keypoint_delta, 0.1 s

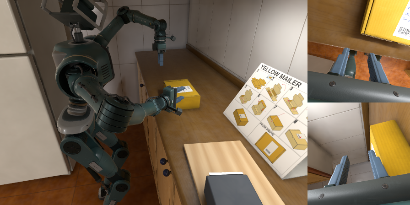R 128 423 848, 68 5 73, -4 100 -3, 40. L 33 355 1128, 1 100 -1, 16 -1 -99, 39. Base. Camera 552, -1 49 87, 100 2 0

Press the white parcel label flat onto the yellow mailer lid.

R500500500 L494495514499501501499500501 B500500500
